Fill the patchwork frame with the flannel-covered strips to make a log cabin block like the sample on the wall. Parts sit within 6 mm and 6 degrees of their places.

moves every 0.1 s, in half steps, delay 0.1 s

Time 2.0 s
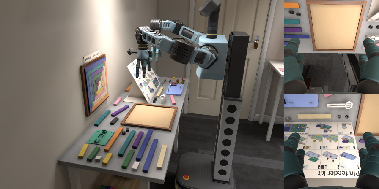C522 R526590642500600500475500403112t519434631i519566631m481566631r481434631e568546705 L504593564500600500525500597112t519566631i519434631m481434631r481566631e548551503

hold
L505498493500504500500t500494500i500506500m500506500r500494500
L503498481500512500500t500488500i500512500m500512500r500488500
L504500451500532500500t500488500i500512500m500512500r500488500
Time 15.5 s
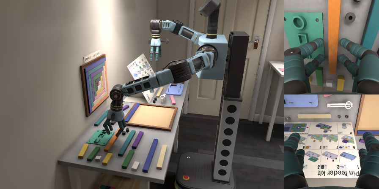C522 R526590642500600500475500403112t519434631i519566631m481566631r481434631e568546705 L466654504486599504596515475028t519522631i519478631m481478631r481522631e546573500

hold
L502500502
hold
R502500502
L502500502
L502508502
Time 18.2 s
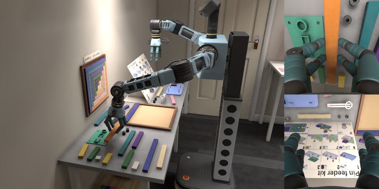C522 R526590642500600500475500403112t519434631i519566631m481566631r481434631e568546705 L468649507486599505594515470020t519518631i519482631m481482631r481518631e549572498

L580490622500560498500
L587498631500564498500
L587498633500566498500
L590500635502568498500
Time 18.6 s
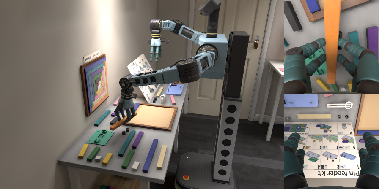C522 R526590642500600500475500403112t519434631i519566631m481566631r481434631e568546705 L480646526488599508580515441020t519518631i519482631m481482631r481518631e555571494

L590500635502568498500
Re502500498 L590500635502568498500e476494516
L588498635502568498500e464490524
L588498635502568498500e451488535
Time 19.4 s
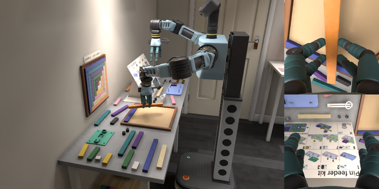C522 R526590642500600500475500403112t519434631i519566631m481566631r481434631e568546705 L509646573498599514513514402020t519518631i519482631m481482631r481518631e545569501

L574508611500556498500e432496580
L557524584502542498500e449502568
L537538551502526500500
L520544525
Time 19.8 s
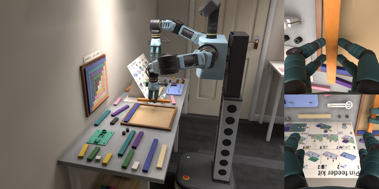C522 R526590642500600500475500403112t519434631i519566631m481566631r481434631e568546705 L522647592503599513479513403020t519518631i519482631m481482631r481518631e534568514

L510536509
hold
hold
hold
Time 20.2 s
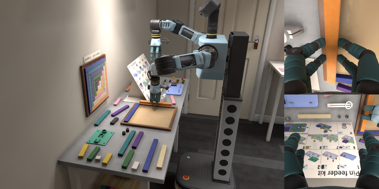C522 R526590642500600500475500403112t519434631i519566631m481566631r481434631e568546705 L524654595504599513474514404020t519518631i519482631m481482631r481518631e531571518

hold
L502504500
L502510500500502500500
L502520500
L500526502
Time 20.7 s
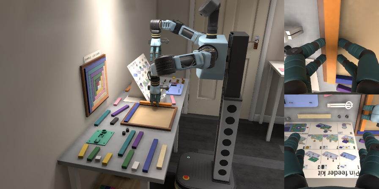C522 R526590642500600500475500403112t519434631i519566631m481566631r481434631e568546705 L524655595504599513474514404020t519518631i519482631m481482631r481518631e531571518

L499524504
L495518507
hold
hold
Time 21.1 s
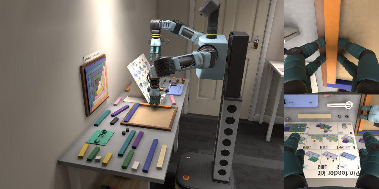C522 R526590642500600500475500403112t519434631i519566631m481566631r481434631e568546705 L523659596504599513473514405020t519518631i519482631m481482631r481518631e530573519

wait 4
L502500500
hold
hold
Lt500498499i500502499m500503499r500497499
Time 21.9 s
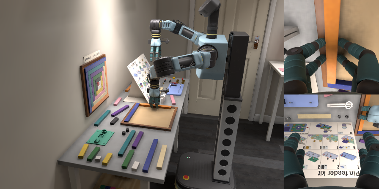C522 R526590642500600500475500403112t519434631i519566631m481566631r481434631e568546705 L523659596504599513473514405020t519518631i519482631m481482631r481518631e530574520

Lt500501500i500501500m500501500r500501500
Lt500502500i500498500m500498500r500502500
Lt500503500i500497500m500496500r500503500
Li500497500
hold
L502500502
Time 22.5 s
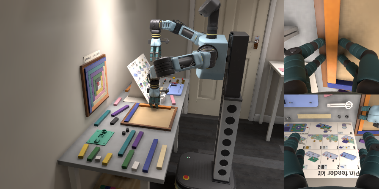C522 R526590642500600500475500403112t519434631i519566631m481566631r481434631e568546705 L523659596504599513473514405026t519521631i519479631m481479631r481521631e530574520

L503500504
L503500506
L503500508
L503498506
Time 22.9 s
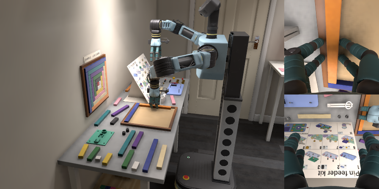C522 R526590642500600500475500403112t519434631i519566631m481566631r481434631e568546705 L523660597504599513473514405027t519522631i519478631m481479631r481522631e530574520

L502494502
L502476498
L501450496
L495436485500494500500
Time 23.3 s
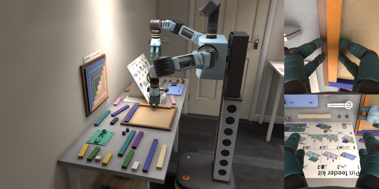C522 R526590642500600500475500403112t519434631i519566631m481566631r481434631e568546705 L523657597504599513473514405028t519522631i519478631m481478631r481522631e530573520

L488440466498484500500e522470464
Re496506499 L475458433498470500500
L463478401496454501500
L452492374494444499500i500499500
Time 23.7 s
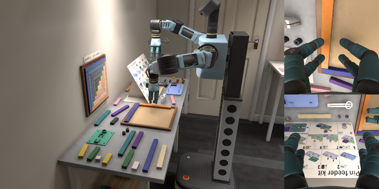C522 R526590642500600500475500403112t519434631i519566631m481566631r481434631e568546705 L520648589502599513485513402027t519522631i519478631m481478631r481522631e534569513

L448498361494438499500
L445500355492436499500
L445500355492434499500
L445500353492434499500
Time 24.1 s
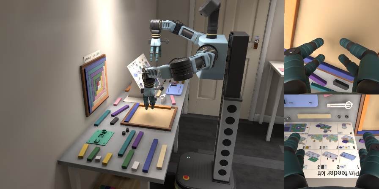C522 R526590642500600500475500403112t519434631i519566631m481566631r481434631e568547705 L511648565499599510521510403028t519522631i519478631m481478631r481522631e548570499

L445500353494434499500
L445500353493434497500
L443498354493432497500
L443498355491432497500
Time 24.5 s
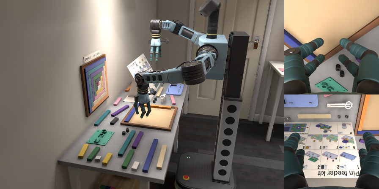C522 R526590642500600500475500403112t519434631i519566631m481566631r481434631e568547705 L501648540497600507557507418028t519522631i519478631m481478631r481522631e560572491

L443498354491434497500
L443500355493434497500
L443498355495434497500
Re497500496 L449504369495440497500e470492515
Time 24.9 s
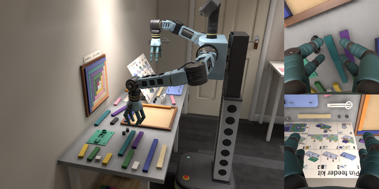C522 R526590642500600500475500403112t519434631i519566631m481566631r481434631e568547705 L491648514498600503585503447028t519522631i519478631m481478631r481522631e563572490

L460512393495452497500
L471526426496466499500
L485542458
L493544483496492501500
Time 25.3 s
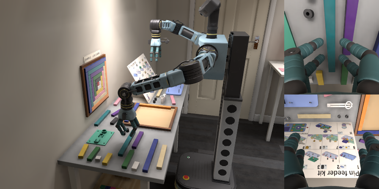C522 R526590642500600500475500403112t519434631i519566631m481566631r481434631e568547705 L484651496500600502596500473028t519522631i519478631m481478631r481522631e558571492

L499530496
hold
hold
hold
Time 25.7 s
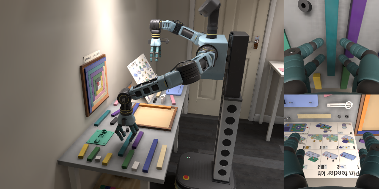C522 R526590642500600500475500403112t519434631i519566631m481566631r481434631e568547705 L483656495500600500597500474028t519522631i519478631m481478631r481522631e555572494

hold
hold
hold
L502496502
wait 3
L502510502
L502520502
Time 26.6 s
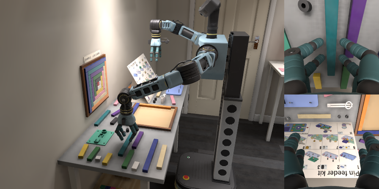C522 R526590642500600500475500403112t519434631i519566631m481566631r481434631e568547705 L483656495500600500597500474028t519522631i519478631m481478631r481522631e555572494

L502528502
L502528502
L502520502
hold
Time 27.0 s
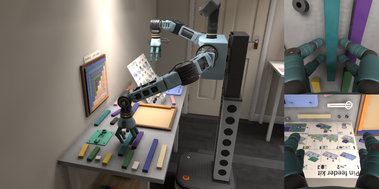C522 R526590642500600500475500403112t519434631i519566631m481566631r481434631e568547705 L483661495500600500597500474028t519522631i519478631m481478631r481522631e553573495

hold
hold
Lt500495500i500505500m500505500r500494500
hold
Lt500495500r500494500
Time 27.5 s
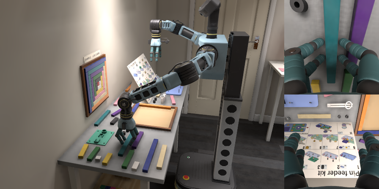C522 R526590642500600500475500403112t519434631i519566631m481566631r481434631e568547705 L483662495500600500597500474024t519520631i519479631m481480631r481520631e553574495

Lt500499500m500501500r500499500
Lt500497499i500505498m500506498r500494498
Lt500496498i500507497m500508497r500493497
L502496502i500507498m500507498
L502486502
L502470502
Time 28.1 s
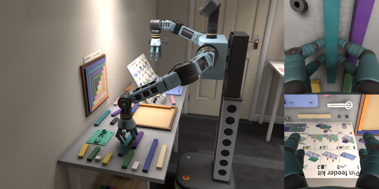C522 R526590642500600500475500403112t519434631i519566631m481566631r481434631e568547705 L483662495500600500597500474020t519517630i519482631m481482631r481518631e553574495

L503440504
L504418511500500502500i500506498
L509420539501500506500
L514442571504500510500
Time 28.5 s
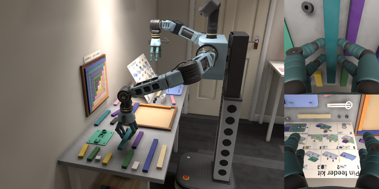C522 R526590642500600500475500403112t519434631i519566631m481566631r481434631e568547705 L483651496499600500597501474020t519517630i519482631m481482631r481517631e556572493

L518468606504500513500
L523486634505500515500
L525494650505500519500
L526498656507500519500
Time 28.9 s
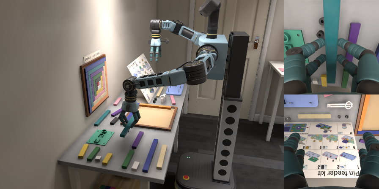C522 R526590642500600500475500403112t519434631i519566631m481566631r481434631e568547705 L486646515491600502596509474020t519517630i519482631m481482631r481517631e561572491

L529498657508500521500
Re497500496 L529500659508500521500e467492518
L529500659510502521500e454490526
L527500658509502519500e439488537
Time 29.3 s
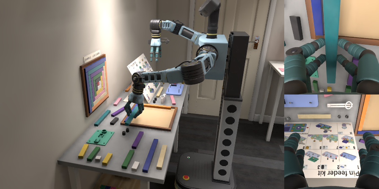C522 R526590642500600500475500403112t519434631i519566631m481566631r481434631e568547705 L490646542478597504594522475020t519517630i519482631m481482631r481517631e559572492

L527500650507502517500e432490544
L525504636507500517500e430494552
L519518602506500513500
L515534564
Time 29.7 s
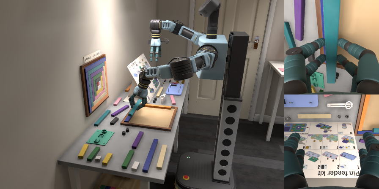C522 R526590642500600500475500403112t519434631i519566631m481566631r481434631e568547705 L493646567468594508591533476020t519517630i519482631m481482631r481517631e548570499

L509540531503502504500
L506534511
L503520504
hold
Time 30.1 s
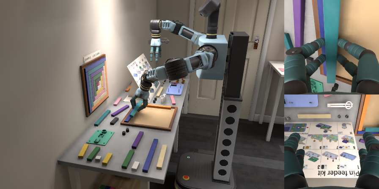C522 R526590642500600500475500403112t519434631i519566631m481566631r481434631e568547705 L494653573465593509590536476020t519517630i519482631m481482631r481517631e543571503

hold
hold
L504504501
L504508501
L503518504
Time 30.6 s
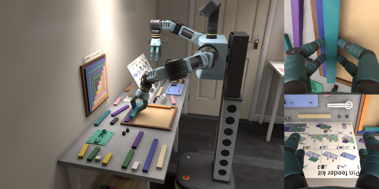C522 R526590642500600500475500403112t519434631i519566631m481566631r481434631e568547705 L494654573466593510590536475020t519517630i519482631m481482631r481517631e542572504

L503526504
L501524508
L500516510
hold
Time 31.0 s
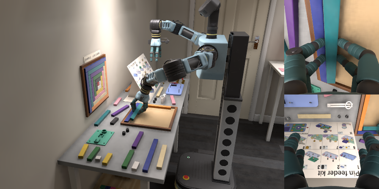C522 R526590642500600500475500403112t519434631i519566631m481566631r481434631e568547705 L494658574466593510590536475020t519517630i519482631m481482631r481517631e541573505

hold
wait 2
Lt500498500i500504499m500506498r500496499
Lt500499500i500501500m500502500r500499500
Lt500501500i500499500m500499500r500501500
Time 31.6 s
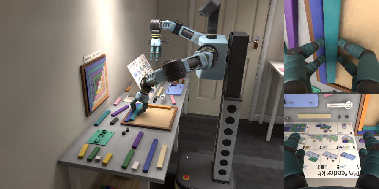C522 R526590642500600500475500403112t519434631i519566631m481566631r481434631e568547705 L494659574466593510590536476020t518518630i519482631m481482631r481517631e540573506

L503498504t500503500i500497500m500497500r500503500
hold
hold
Lt500501500m500498500r500502500
